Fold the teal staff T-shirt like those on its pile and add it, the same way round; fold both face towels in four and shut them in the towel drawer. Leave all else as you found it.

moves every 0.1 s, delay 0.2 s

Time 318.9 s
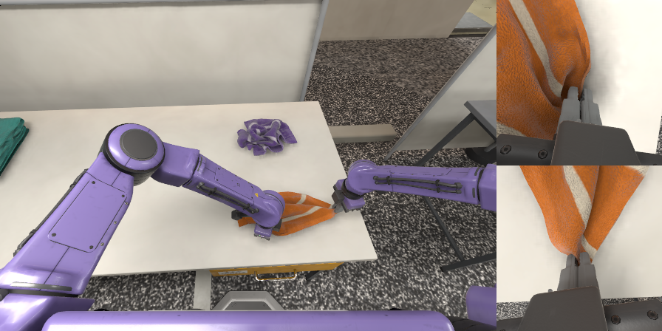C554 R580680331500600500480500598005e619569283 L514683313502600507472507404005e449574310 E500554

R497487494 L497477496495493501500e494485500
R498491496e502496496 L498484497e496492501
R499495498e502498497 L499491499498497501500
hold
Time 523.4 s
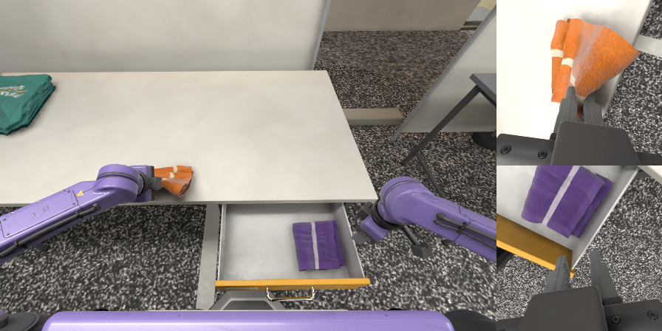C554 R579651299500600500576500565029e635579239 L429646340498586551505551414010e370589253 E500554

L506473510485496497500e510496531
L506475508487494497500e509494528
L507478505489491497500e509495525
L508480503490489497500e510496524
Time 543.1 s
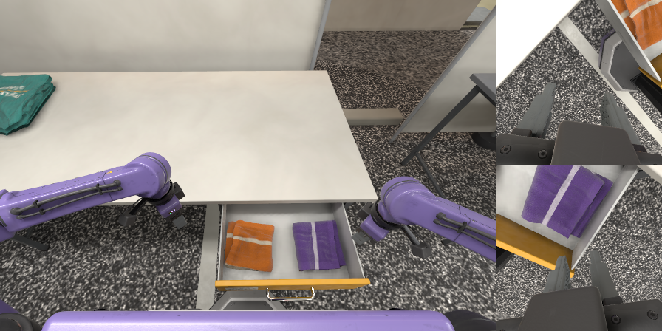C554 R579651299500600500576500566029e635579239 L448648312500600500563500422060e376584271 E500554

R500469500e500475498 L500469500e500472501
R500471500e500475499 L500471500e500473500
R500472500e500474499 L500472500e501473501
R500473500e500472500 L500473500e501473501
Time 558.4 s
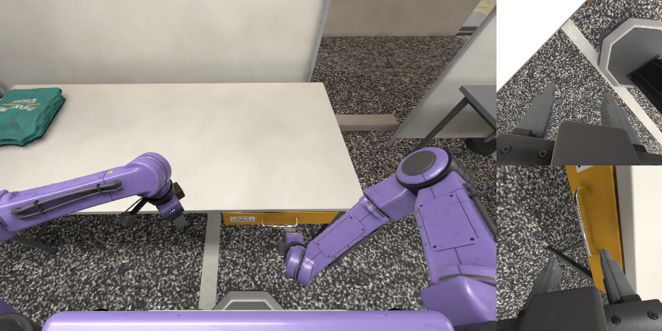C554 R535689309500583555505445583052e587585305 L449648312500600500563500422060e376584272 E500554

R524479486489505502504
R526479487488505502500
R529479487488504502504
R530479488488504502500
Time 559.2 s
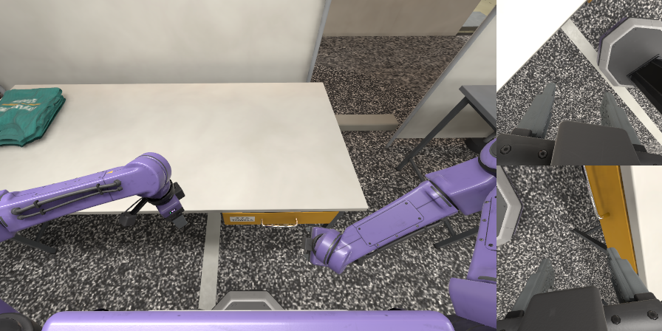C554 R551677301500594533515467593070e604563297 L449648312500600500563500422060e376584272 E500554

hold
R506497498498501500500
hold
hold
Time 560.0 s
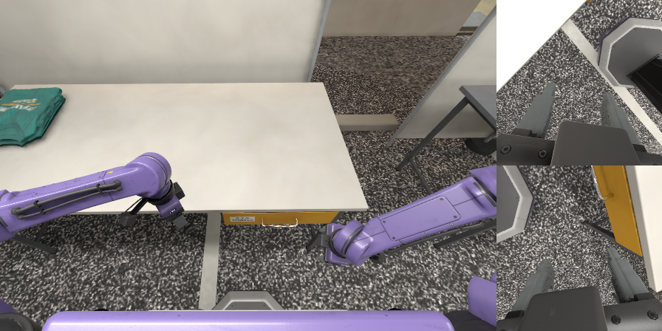C554 R559672298499597525519476595070e611553288 L449648312500600500563500422060e376584272 E500554

hold
hold
hold
hold
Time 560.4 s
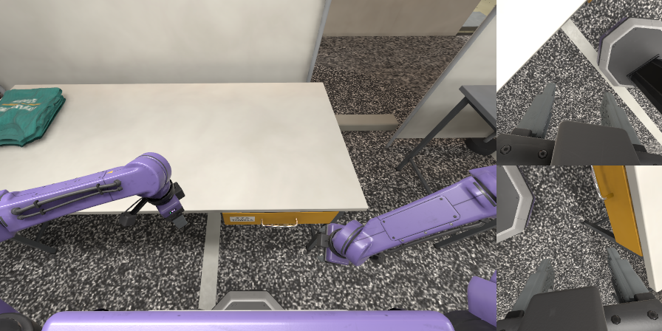C554 R559672298499597525519476595070e611553288 L449648312500600500563500422060e376584272 E500554

hold
hold
hold
hold
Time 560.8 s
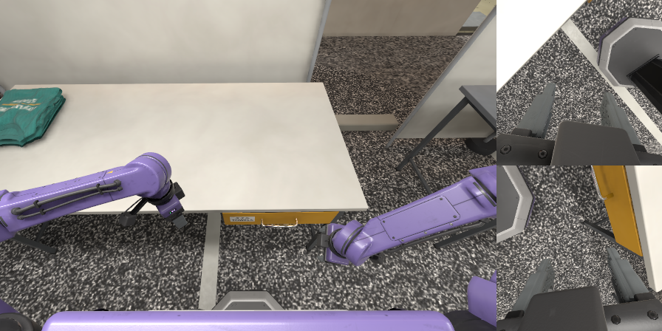C554 R559672298500597525519476595070e611553288 L449648312500600500563500422060e376584272 E500554

done
